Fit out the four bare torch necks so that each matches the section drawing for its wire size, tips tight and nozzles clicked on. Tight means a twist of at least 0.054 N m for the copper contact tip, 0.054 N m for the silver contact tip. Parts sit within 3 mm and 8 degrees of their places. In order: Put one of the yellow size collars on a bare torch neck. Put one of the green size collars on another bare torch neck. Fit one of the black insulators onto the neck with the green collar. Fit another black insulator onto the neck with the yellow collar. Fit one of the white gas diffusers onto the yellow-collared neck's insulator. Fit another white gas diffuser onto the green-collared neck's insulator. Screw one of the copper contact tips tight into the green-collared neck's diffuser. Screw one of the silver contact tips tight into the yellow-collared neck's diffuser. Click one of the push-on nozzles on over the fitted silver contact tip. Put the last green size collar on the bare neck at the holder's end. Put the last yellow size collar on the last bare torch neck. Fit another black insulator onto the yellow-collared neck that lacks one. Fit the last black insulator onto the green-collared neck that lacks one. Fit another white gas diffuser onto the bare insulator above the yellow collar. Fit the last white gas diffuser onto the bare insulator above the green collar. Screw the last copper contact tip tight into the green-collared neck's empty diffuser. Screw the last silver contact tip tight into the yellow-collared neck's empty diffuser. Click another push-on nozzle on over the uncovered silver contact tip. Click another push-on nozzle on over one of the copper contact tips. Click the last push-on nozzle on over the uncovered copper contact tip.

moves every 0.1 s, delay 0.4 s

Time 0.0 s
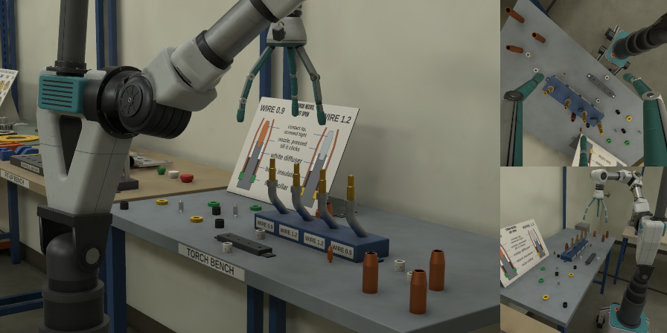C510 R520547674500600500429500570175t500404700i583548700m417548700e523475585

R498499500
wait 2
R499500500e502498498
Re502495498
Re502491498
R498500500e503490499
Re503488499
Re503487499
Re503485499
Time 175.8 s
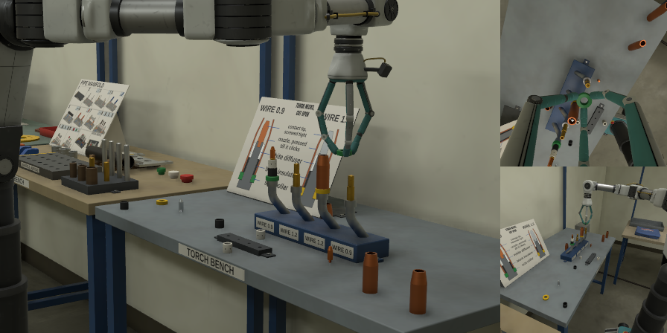C510 R553566675499600500414500449025t500482699i517510699m483511699e496496607

hold
hold
Ri478488491m521488492
hold
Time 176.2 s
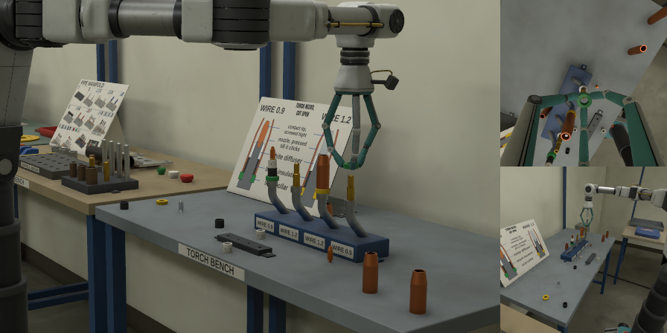C510 R555572672500600500414500449025t500482699i517510699m483511699e495498605

hold
hold
hold
R497498501
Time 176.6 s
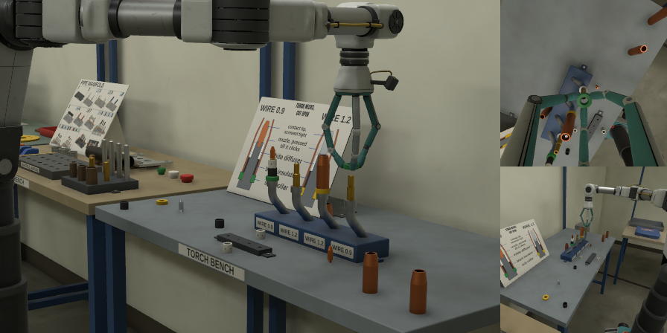C510 R555572672500600500414500449025t500482699i517510699m483510699e495498604

hold
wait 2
R500503501500500503500
R501509501501500506500
R501514501501500506500
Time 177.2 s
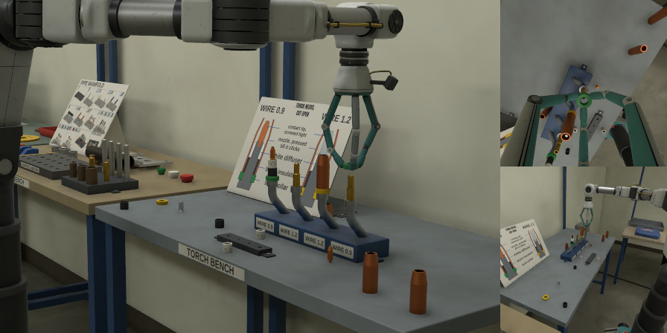C510 R555572672500600500414500449025t500482699i516510699m482510699e495498604

R500516501m522490492
R499516500
R498517500
R498517500
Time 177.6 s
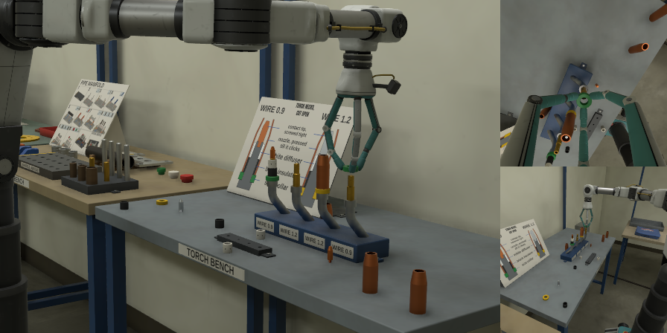C510 R555574672496600501414497449025t500482699i516510699m482510699e496498606

R498517500
R498516500
R498516501
R498512501
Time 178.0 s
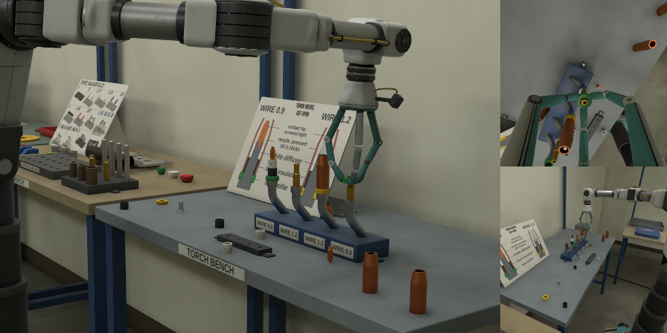C510 R555580672494600501414495449025t500482699i516510699m483511699e496501608

R498508501t500510497i484491494m516491494
Rt500504499i494497498m506497498
Rt500499500i501500500m499500500
Rt500499500i501500500m499501500
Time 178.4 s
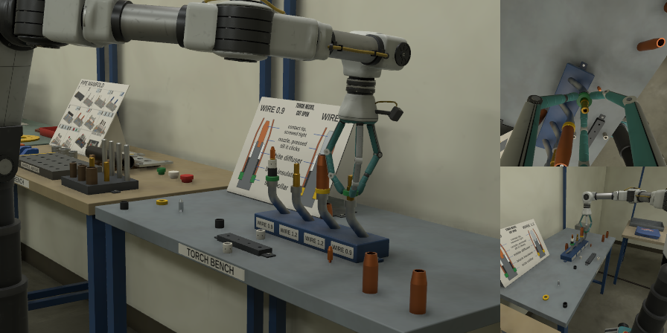C510 R555587672494600501414495449025t500482699i517510699m483511699e496503608

Rt500498500i501501500m498501500
Rt500498500i501501500m498501500
Rt500494500i503502500m496502500
Ri503502500m497501500
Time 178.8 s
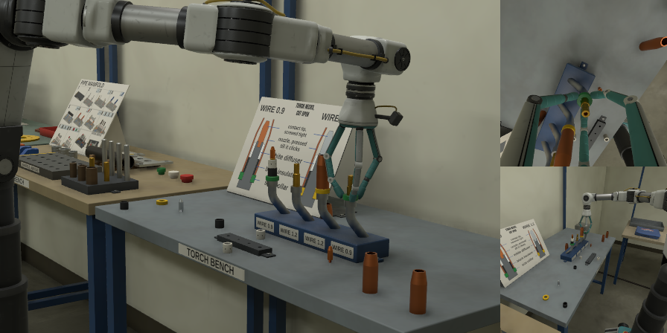C510 R555588672494600501414495449029t500481699i519511699m482512699e496503609

Rt500496500i502501500
hold
hold
hold
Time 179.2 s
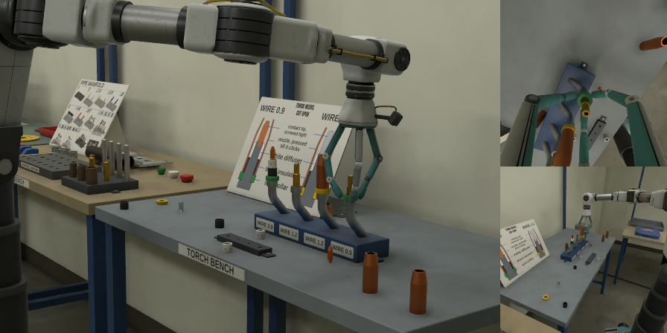C510 R555588673494600501414495449036t500477699i521513699m479513699e496503609

R498490500t500499500i501500500m499500500
R498480500
R496462502
R494448505500499499500
R487438513e502480502
R479437522499498500500
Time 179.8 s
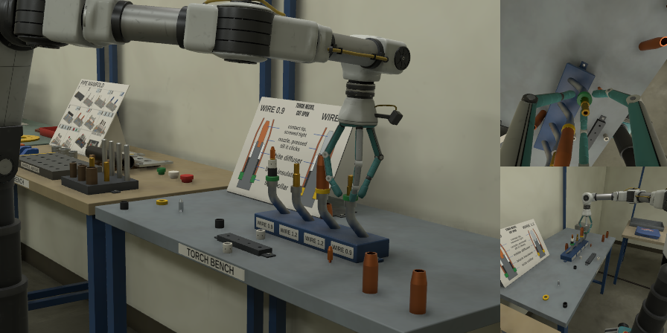C510 R555587672494600501414495449040t500474699i523513699m477513699e496503608

R468446535499498500500
R459459545500497500500
R453477552500497500500
R450491555500497500500
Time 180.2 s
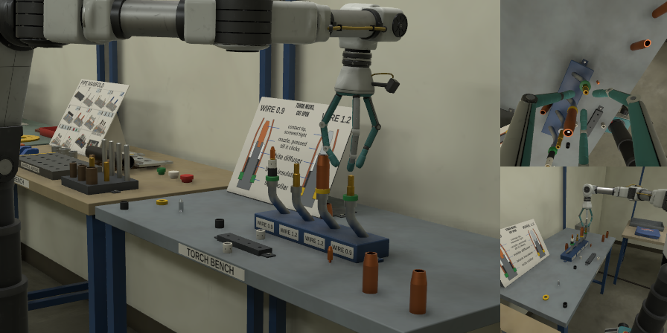C510 R553569675495600501414496449041t500473699i524513699m477513699e496498607

R449503557500497500500
R449510558500497500500
R449514557500497500500e506504534
R449515557500497499500e505504537
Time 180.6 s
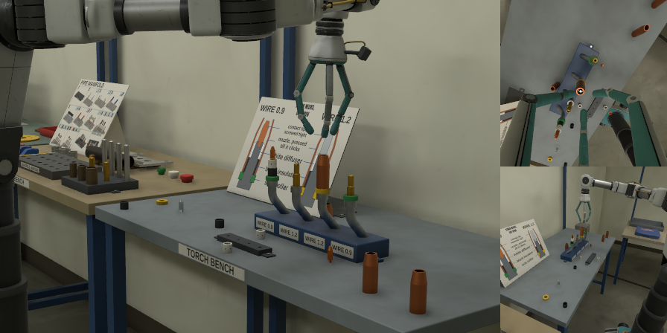C510 R539556691496600501416497446041t500473699i524513699m477513699e498494612

R449516557501497499500e504505540
R449517556500497500500e503506546
R450516556501497500500
R450516556501497499500
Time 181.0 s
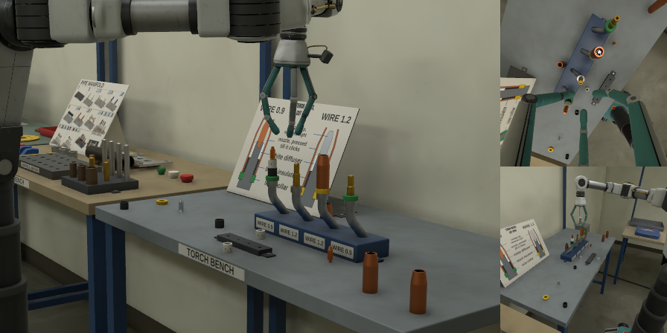C510 R521560712496600500418497443041t500473699i524513699m477513699e500495624

R450515557501496499500
R449516556500496499500
R449516557500496500500
R450516556501497499500
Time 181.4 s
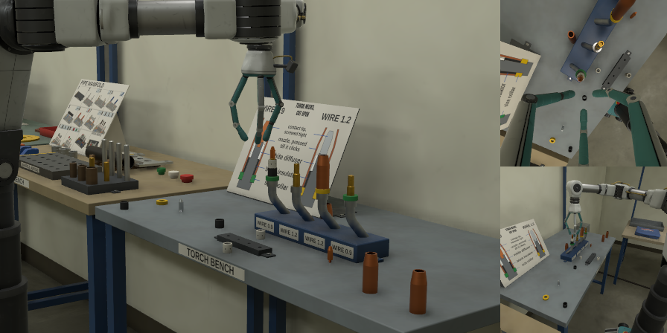C510 R504567732497600500420498440041t500473699i524513699m477513699e501496641

R450516556501497499500
R450516556501497499500
R449517556501497499500
R450518556501497499500
